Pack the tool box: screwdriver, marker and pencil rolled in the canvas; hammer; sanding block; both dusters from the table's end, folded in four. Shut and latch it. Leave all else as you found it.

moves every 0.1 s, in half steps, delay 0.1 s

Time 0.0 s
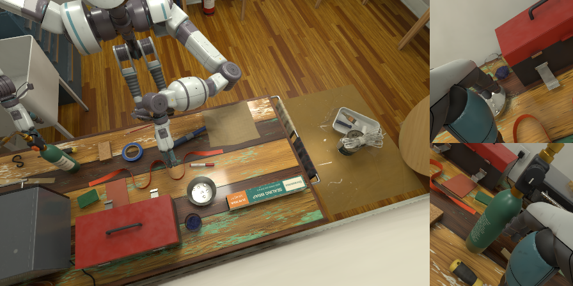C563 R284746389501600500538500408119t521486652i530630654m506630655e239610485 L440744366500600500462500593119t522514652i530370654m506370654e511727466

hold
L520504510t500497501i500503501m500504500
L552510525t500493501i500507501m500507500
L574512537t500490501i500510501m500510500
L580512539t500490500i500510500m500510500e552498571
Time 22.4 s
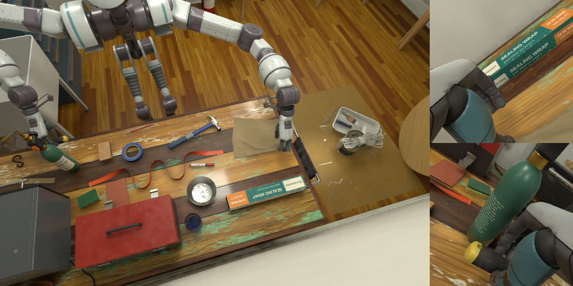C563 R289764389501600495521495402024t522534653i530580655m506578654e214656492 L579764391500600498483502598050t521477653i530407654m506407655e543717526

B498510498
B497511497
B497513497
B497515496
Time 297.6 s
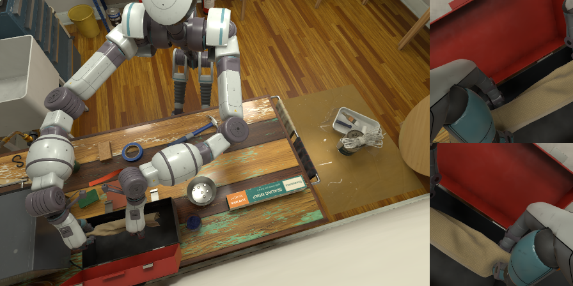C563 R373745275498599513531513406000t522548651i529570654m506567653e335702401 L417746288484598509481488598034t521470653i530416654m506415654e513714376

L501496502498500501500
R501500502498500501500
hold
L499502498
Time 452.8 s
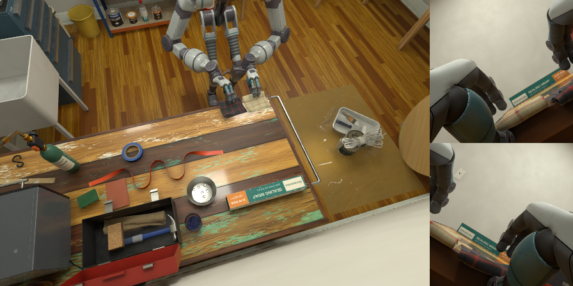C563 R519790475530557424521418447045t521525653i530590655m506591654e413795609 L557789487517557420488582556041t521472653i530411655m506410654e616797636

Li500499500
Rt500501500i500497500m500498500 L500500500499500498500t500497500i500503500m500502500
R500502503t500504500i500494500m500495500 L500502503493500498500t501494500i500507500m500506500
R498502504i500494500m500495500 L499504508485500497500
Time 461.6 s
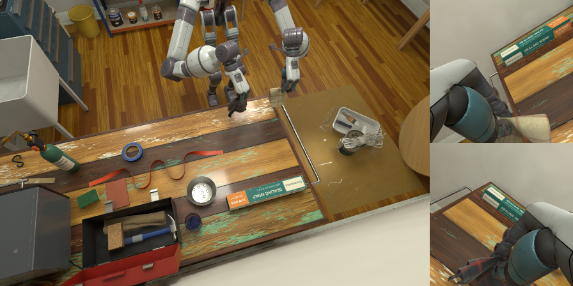C563 R530737438506600496543493410000t522547654i533564655m507561654e435755501 L590737456496600492473507596000t522455654i531437655m506439653e627764556

R529462473503494500500 L546464478
R527460472502494499500 L547462479500496500500
R525464476500496500500 L544464482502494499500
R516478485 L526476488
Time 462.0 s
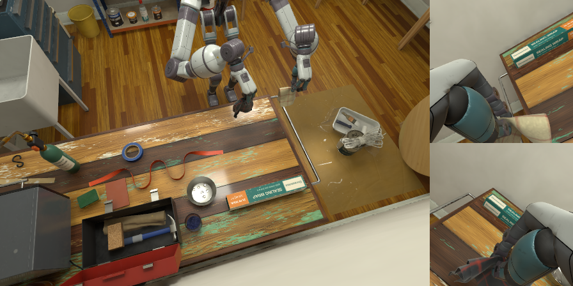C563 R536729432506600497547495412000t522547654i533564655m507561654e443748495 L600729451495600492469506595000t522455654i531437655m506439653e630757552

R505492494 L509492496500498500500
hold
hold
hold
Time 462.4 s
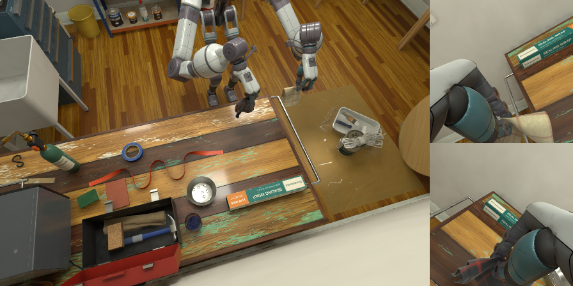C563 R538727431505600497548495412000t522547654i533564655m507561654e444747494 L602727450495600493468505595000t522455654i531437655m506439653e630756551

L500500500
hold
hold
hold
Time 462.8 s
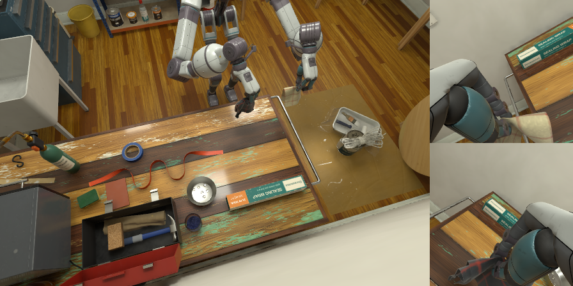C563 R538727431505600497547495412000t522547654i533564655m507561654e444747494 L602727450495600493468505595000t522455654i531437655m506439653e630756551

hold
hold
hold
hold
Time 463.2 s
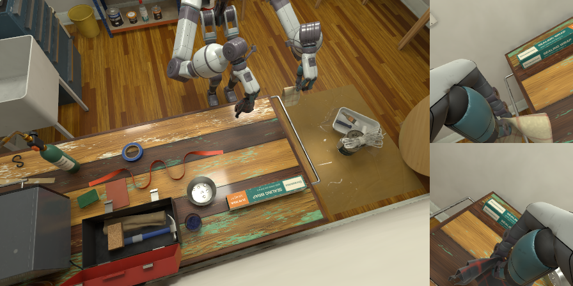C563 R538727431505600497547495412000t522547654i533564655m507561654e444747494 L602727450495600493468505595000t522455654i531437655m506439653e630756551

B504497498
B511493495
B518489492
B525484488
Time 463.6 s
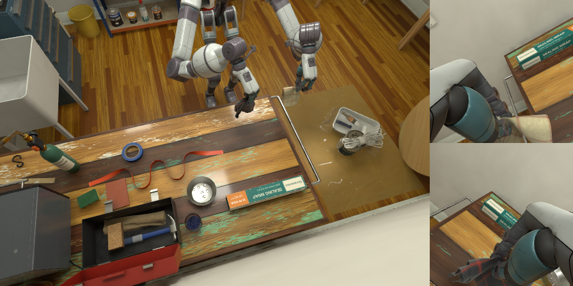C563 R535726428505600496547494412000t522547654i533564655m507561654e441747490 L600726447495600492469506595000t522455654i531437655m506439653e628756545

L498504494 B531480485
B536476482
B541473480
B546469478
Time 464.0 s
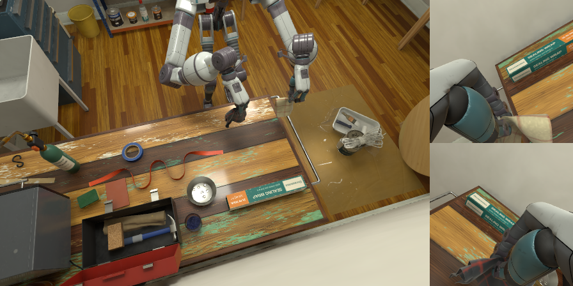C563 R520727410505600496542495410000t522547654i533564655m507561654e428747477 L586726426495600493473506596000t522455654i531437655m506439653e618756521

B551467476
B554464474
B556463472
B557461472
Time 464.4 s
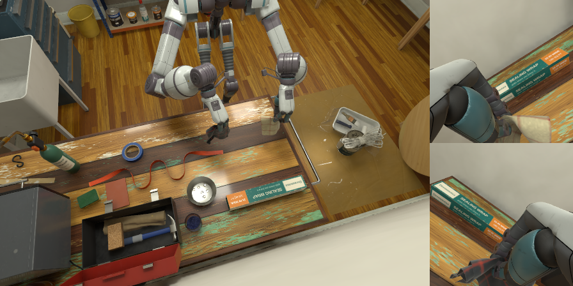C563 R496727384505600496535495407000t522547654i533564655m507561654e408747457 L562727395494600493481505598000t522455654i531437655m506439653e601756487

B558461471
B559461471
B558462472
B556462473
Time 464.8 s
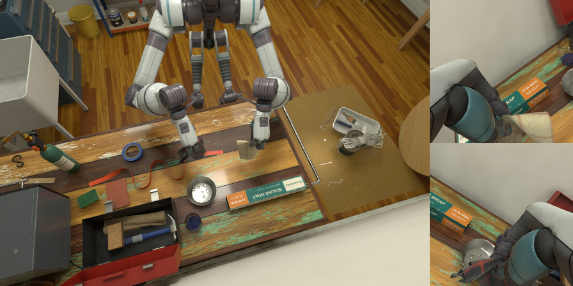C563 R464727357504600496527495404000t522547654i533564655m507561654e384747438 L531727362494600494489505599000t522455654i531437655m506439653e578756450

B554464474
B551466475
B547469477
B542472479
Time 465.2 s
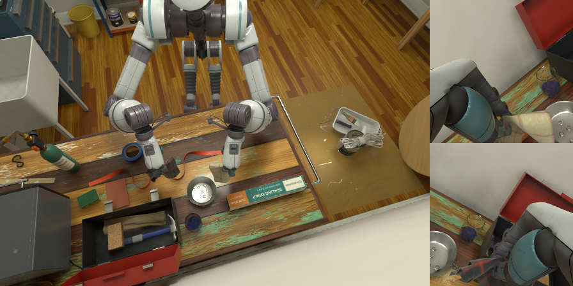C563 R434727335504600496519495402000t522547654i533564655m507561654e361747422 L502727334494600495497505600000t522455654i531437655m506439653e556756420

R502498503 B537476482
B531480485
B525484488
B519488491
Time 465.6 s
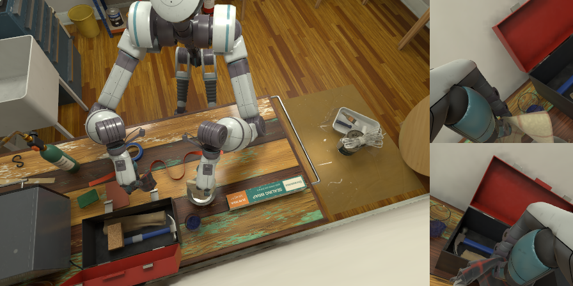C563 R414727321504600496514495401000t522547654i533564655m507561654e346747413 L481727318493600495502505600000t522455654i531437655m506439653e541756402

B512492494
hold
hold
hold
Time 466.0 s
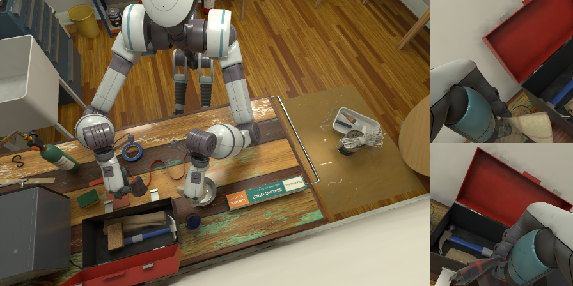C563 R407727318504600496513495401000t522547654i533564655m507561654e343747412 L475727313493600495504505600000t522455654i531437655m506439653e538756398

hold
hold
hold
hold
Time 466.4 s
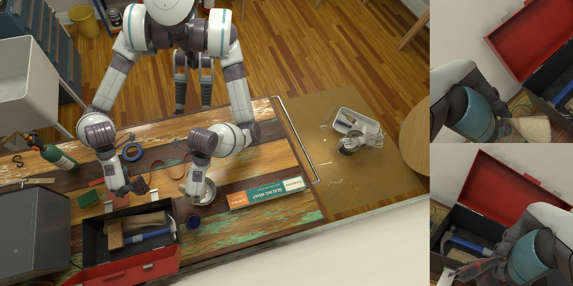C563 R408727318504600495513495401000t522547654i533564655m507561654e343747412 L475727314493600495504505600000t522455654i531437655m506439653e538756398

hold
hold
hold
hold
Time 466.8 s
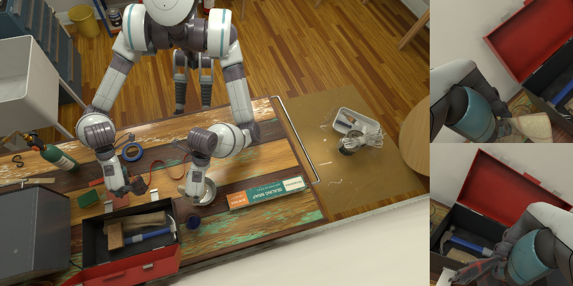C563 R408727319504600495513495401000t522547654i533564655m507561654e343747412 L475726314493600495504505600000t522455654i531437655m506439653e538756398

hold
hold
hold
hold
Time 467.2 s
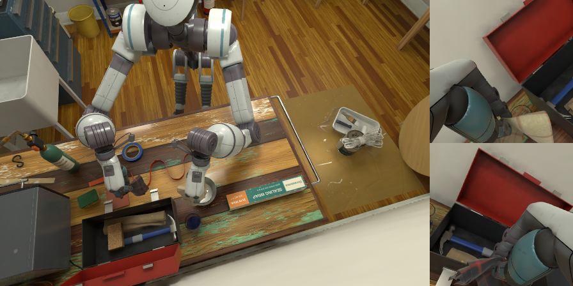C563 R408727318504600495513495401000t522547654i533564655m507561654e343747412 L475727314493600495504505600000t522455654i531437655m506439653e538756398

hold
hold
hold
hold
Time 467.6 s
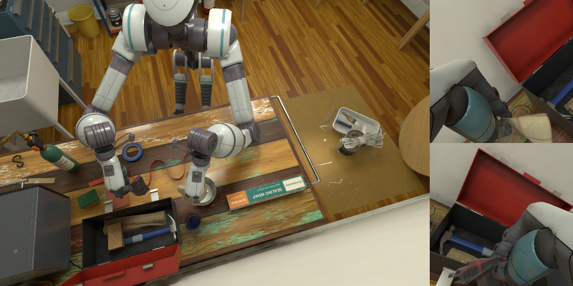C563 R408727318504600495513495401000t522547654i533564655m507561654e343747412 L475727314493600495504505600000t522455654i531437655m506439653e538756398

hold
hold
hold
hold
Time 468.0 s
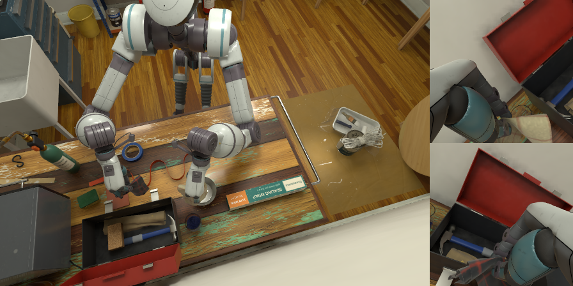C563 R408727318504600495513495401000t522547654i533564655m507561654e343747412 L475727314493600495504505600000t522455654i531437655m506439653e538756398

hold
hold
hold
hold
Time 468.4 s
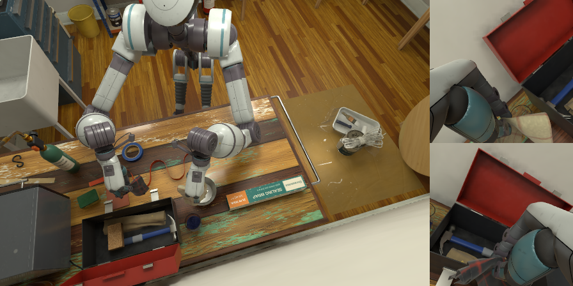C563 R408727318504600495513495401000t522547654i533564655m507561654e343747412 L475727314493600495504505600000t522455654i531437655m506439653e538756398

hold
hold
hold
hold
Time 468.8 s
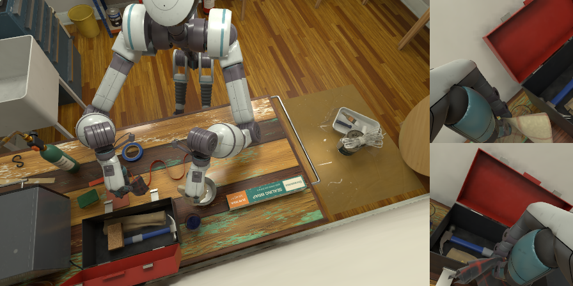C563 R408727318504600495513495401000t522547654i533564655m507561654e343747412 L475727314493600495504505600000t522455654i531437655m506439653e538756398

R507500490500510500500 L511502504500508500500
R514498479500520500500 L523502510499516498500
R521496474501524502500 L530502513499520498500
R519496475501526502500 L530502513497522500500
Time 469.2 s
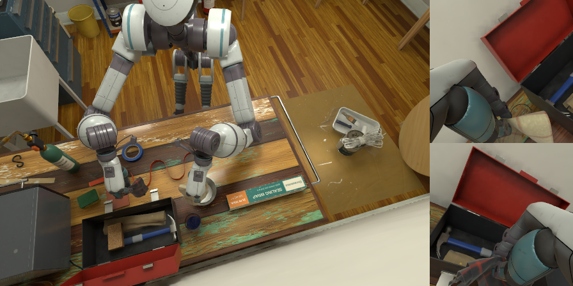C563 R410727316504600495503495400000t522547654i533564655m507561654e347746408 L478727315494600495512506599000t522455654i531437655m506439653e542757400

R516498475501524502500 L525502513497520500500
R515496473501524502500 L524502512499520498500
R516496475501524502500 L524502512499520498500
R516498475501524502500 L529502511499520498500
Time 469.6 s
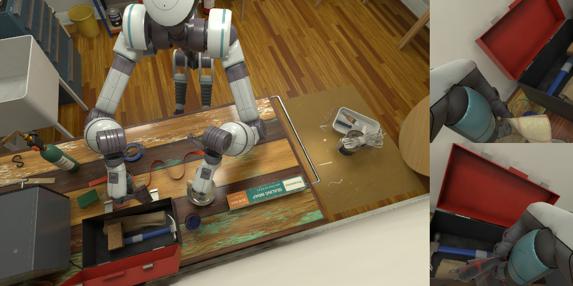C563 R413726310502600497485497401000t522547654i533564655m507561654e355743403 L484727318494600494527508596000t522455654i531437655m506439653e549758404

R518496474498524501500 L527502512500520500500
R516498475498526501500 L527502512500520500500
R514500479501526502500 L525504513499520498500
R511500481501526502500 L527502512499520498500
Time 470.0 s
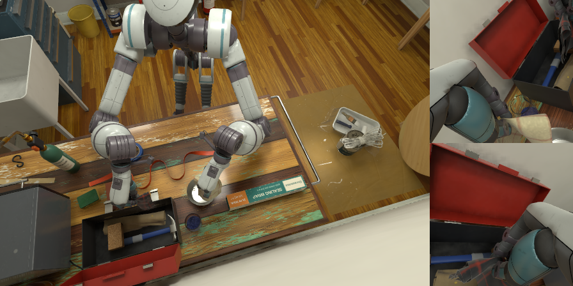C563 R417726304501600497466497406000t522547654i533564655m507561654e363740398 L490728320494600494541508591000t522455654i531437655m506439653e555759407

R509502483500528500500 L527502512499520498500
R509504483500528500500 L527502512499520498500
R509502483501528502500e524478482 L527502512500520500500
R511502484501528502500e496450478 L526502511500520500500
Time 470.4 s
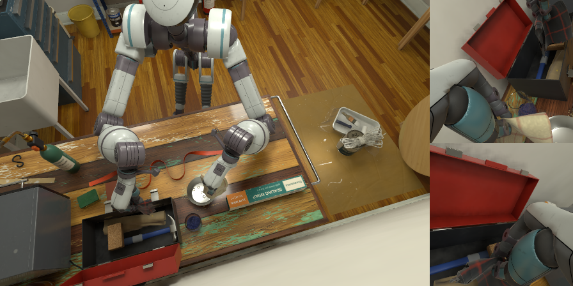C563 R419726301501600498447498415000t522547654i533564655m507561654e369737394 L496728323495600493555509583000t522455654i531437655m506439653e560759411

R511502484500528500500e467418477 L526502511499520498500
R507500482500528500500e462404476 L525502513499520498500
R504500482500528500500e477408477 L525502513499520498500
R508502484502528499500e490414480 L524504512499518498500
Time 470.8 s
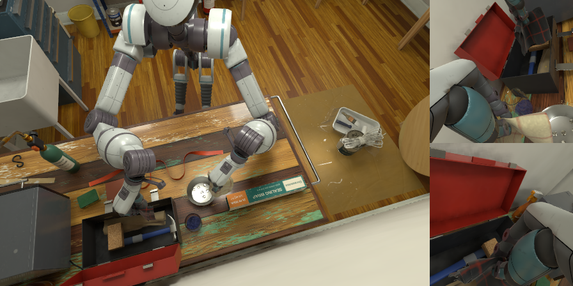C563 R421727297499600498430498428000t522547654i533564655m507561654e364719389 L501729326494600493567509574000t522455654i531437655m506439653e565758414

R509500483502528499500e501416482 L518500507500512500500
R508502481502526499500e511426481
R508502481500526497500e519434483
R507500482500528497500e523436485
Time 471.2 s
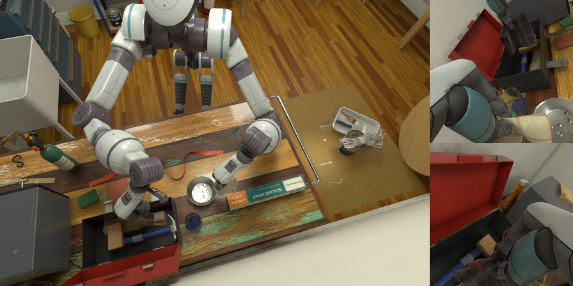C563 R423728293499600499417499444000t522547654i533564655m507561654e366703385 L504729327494600493572509569000t522455654i531437655m506439653e566758415

R509498483500528500500e532440486
R511502484500528500500e537448486
R509500483500528500500e541452488
R508502484502526499500e543458490
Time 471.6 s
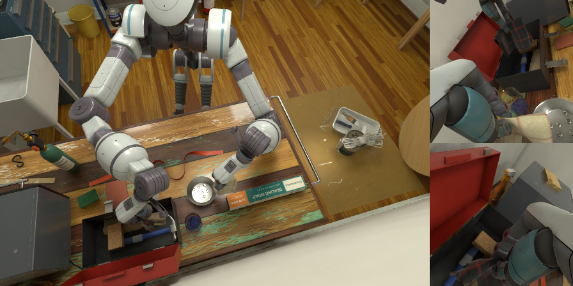C563 R425728289500600499407500464000t522547654i533564655m507561654e373691382 L504729327494600493572509569000t522455654i531437655m506439653e566758415

R506520491e525474493
R505538496500504500500e506488498
R500544500e497492500
R500544500e497492500
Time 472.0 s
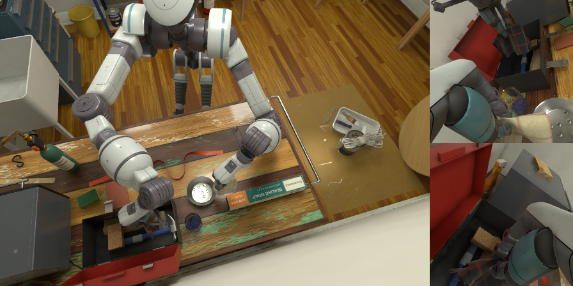C563 R426734287500600500404500473000t522547654i533564655m507561654e377687381 L504729327494600493572509569000t522455654i531437655m506439653e566758415

R502544499e498492501
R503546500e502496499
R502544499e502506499
R502542499e502516499
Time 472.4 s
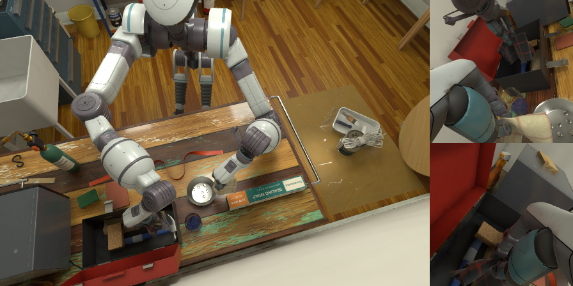C563 R426743287500600500404500473000t522547654i533564655m507561654e377686381 L504729327494600493572509569000t522455654i531437655m506439653e566758415

R502524499
hold
hold
hold
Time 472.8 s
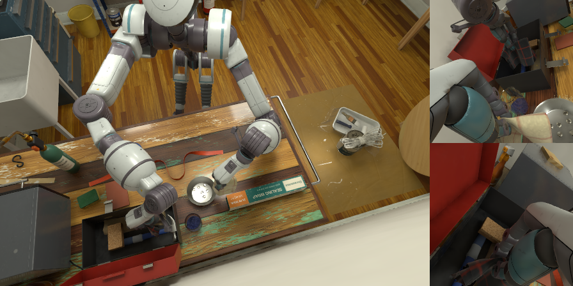C563 R427748287500600500404500472000t522547654i533564655m507561654e377688381 L504729327494600493572509569000t522455654i531437655m506439653e566758414

hold
hold
L499502498
hold
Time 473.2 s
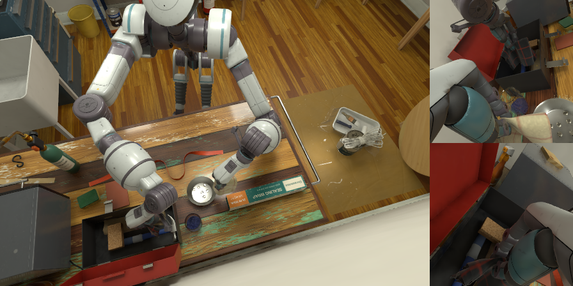C563 R427748287500600500404500472000t522547654i533564655m507561654e377688381 L504729327494600493572509569000t522455654i531437655m506439653e566758415

L502502499
hold
hold
hold
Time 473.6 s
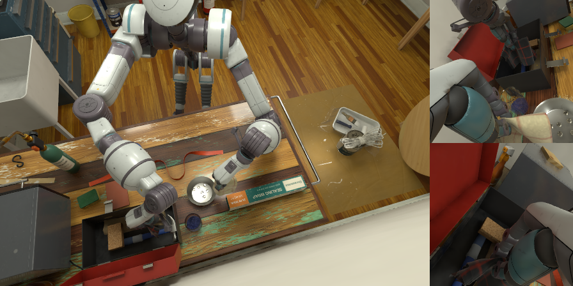C563 R427748287500600500404500472000t522547654i533564655m507561654e377688381 L504730327494600493572509569000t522455654i531437655m506439653e566758415

hold
hold
hold
hold
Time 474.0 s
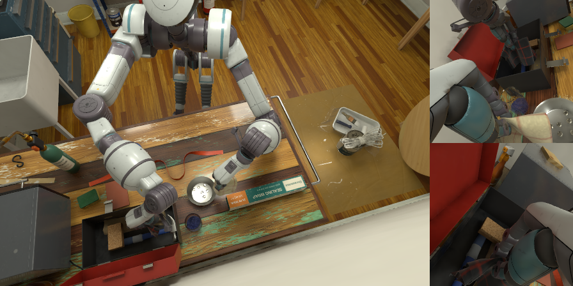C563 R427748287500600500404500472000t522547654i533564655m507561654e377688381 L504730326494600493572509569000t522455654i531437655m506439653e566758415

hold
hold
hold
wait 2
R494516499500500497500
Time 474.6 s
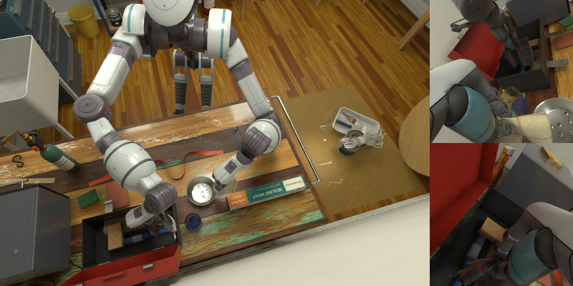C563 R427748287500600500404500472000t522547654i533564655m507561654e377688381 L504730327494600493572509569000t522455654i531437655m506439653e566758415

R489530499501500494500
R485536497502500493500
R486532495502500493500
R484530495501500494500
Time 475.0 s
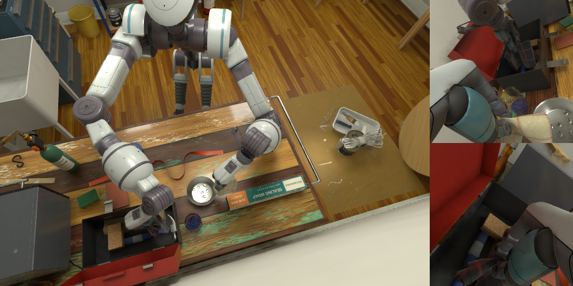C563 R424755287505600501404505472000t522547654i533564655m507561654e374692382 L504730326494600493572509569000t522455654i531437655m506439653e566758415

R478526494501500494500
R474522492501500494500
R474522492501500494500
R475522494504500495500
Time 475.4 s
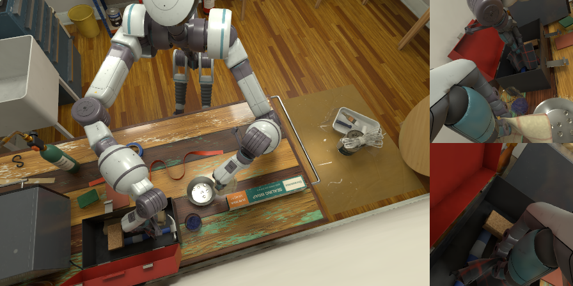C563 R419760285509600502404509472000t522547654i533564655m507561654e370695383 L504730327494600493572509569000t522455654i531437655m506439653e566758415

R477522493502500493500e485506504
R477522493501500494500
R474522492501500494500
R472522493501500494500
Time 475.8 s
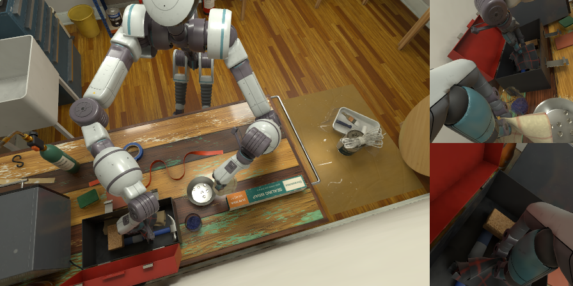C563 R414765284513599504405514473000t522547654i533564655m507561654e368698384 L504730327494600493572509569000t522455654i531437655m506439653e566758415

R472522493501500494500
R474522492501500494500
R474522492502502496500
R474520492502500496500
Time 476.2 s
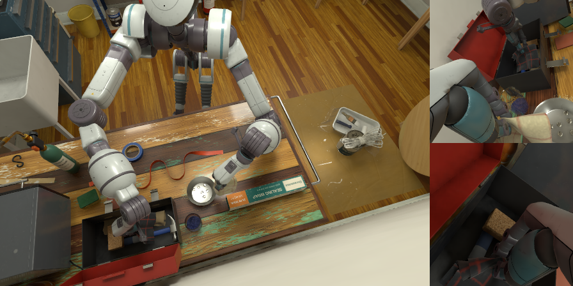C563 R408770282517598505405518473000t522547654i533564655m507561654e365701385 L504730327494600493572509569000t522455654i531437655m506439653e566758415

R474520492501500494500
R472520493501500494500
R475520494501500494500
R484512495
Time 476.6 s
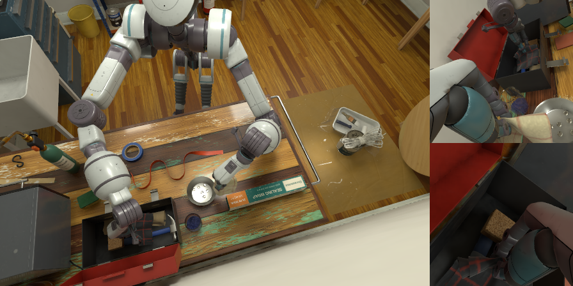C563 R403774281521598506406522473000t522547654i533564655m507561654e362703386 L504730327494600493572509569000t522455654i531437655m506439653e566758415

R494504499
hold
hold
hold
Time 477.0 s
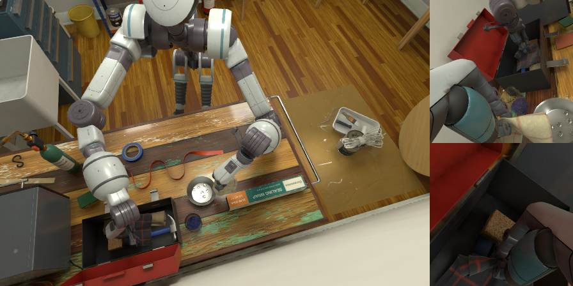C563 R402775280521598506406522473000t522547654i533564655m507561654e362704386 L504730327494600493572509569000t522455654i531437655m506439653e566758415

hold
hold
hold
R500500500
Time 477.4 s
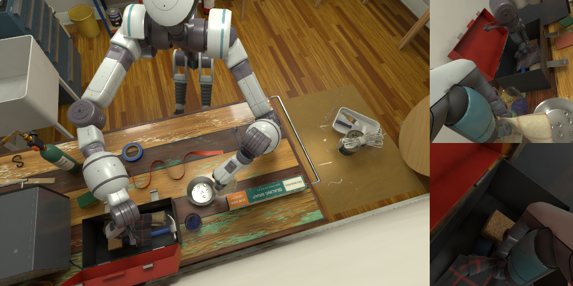C563 R402775280521598506406522473000t522547654i533564655m507561654e362704386 L504730326494600493572509569000t522455654i531437655m506439653e566758415

hold
hold
hold
hold
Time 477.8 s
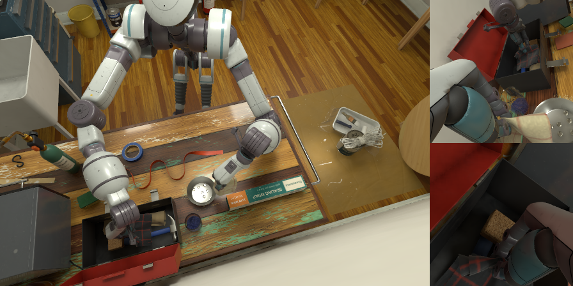C563 R402775280521598506406522473000t522547654i533564655m507561654e362704386 L504730326494600493572509569000t522455654i531437655m506439653e566758415

hold
R493498498504500489500e492494503
R488498497506500478500
R485496497506500475500
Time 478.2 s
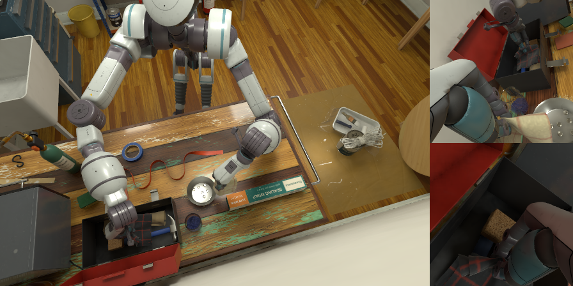C563 R401774280529595508408530474000t522547654i533564655m507561654e360703387 L504730326494600493572509569000t522455654i531437655m506439653e566758415

R486500498506500475500
R488496494506500475500
R486498495506500475500
R488500497509500476500
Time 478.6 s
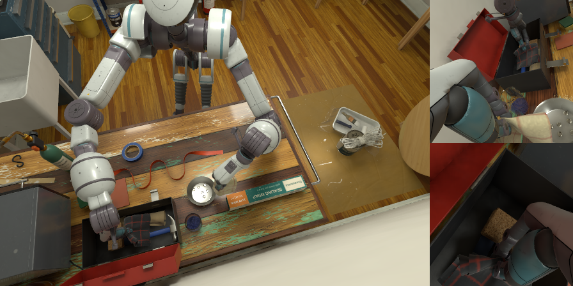C563 R399773279546588513416548475000t522547654i533564655m507561654e357705388 L504730326494600493572509569000t522455654i531437655m506439653e566758415

R486500498507500477500
R493498498503500485500
hold
hold
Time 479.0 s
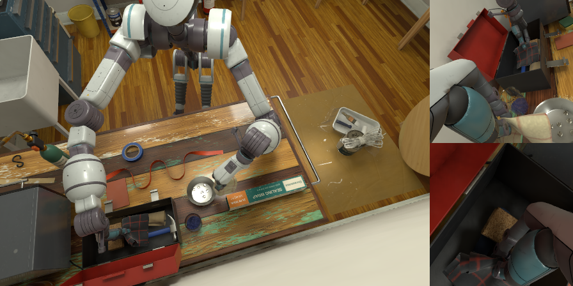C563 R398773279556582516422558477000t522547654i533564655m507561654e357707388 L504730326494600493572509569000t522455654i531437655m506439653e566758415

hold
hold
hold
hold
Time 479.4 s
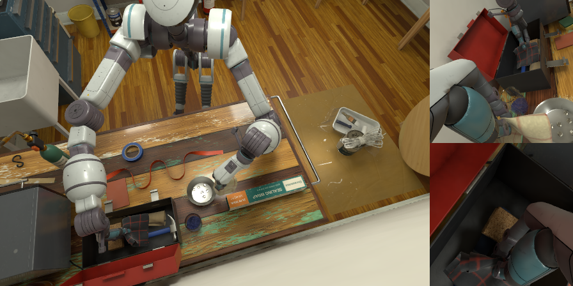C563 R398773279555582516421558477000t522547654i533564655m507561654e357707389 L504730326494600493572509569000t522455654i531437655m506439653e566758415

hold
R500494500t503528488i496482492m500494496
R500490500t501514495i497495497m499503499
Rt500497498i496509499m499513500
